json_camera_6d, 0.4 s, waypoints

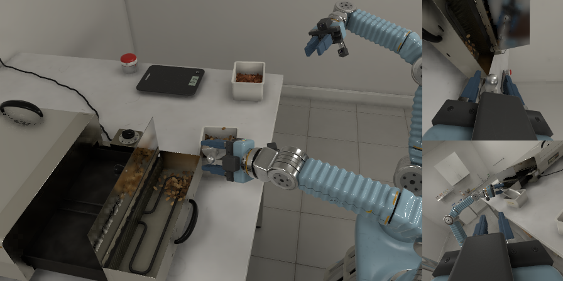R 303 -266 1171, -56 63 -54, -73 -5 69, 27. L -7 36 985, -77 -10 63, -2 -98 -18, 52. Camera 1668, -5 -74 -67
{"right": {"position": [0.303, -0.266, 1.171], "rotation": [-0.402, -0.776, -0.486, -0.726, -0.053, 0.686], "gripper": 0.027}, "left": {"position": [-0.007, 0.036, 0.985], "rotation": [-0.634, 0.157, -0.757, -0.023, -0.983, -0.184], "gripper": 0.052}}

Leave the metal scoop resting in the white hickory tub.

{"right": {"position": [0.303, -0.266, 1.171], "rotation": [-0.402, -0.776, -0.486, -0.726, -0.053, 0.685], "gripper": 0.027}, "left": {"position": [0.004, 0.038, 0.976], "rotation": [-0.634, 0.158, -0.757, -0.023, -0.982, -0.186], "gripper": 0.052}}
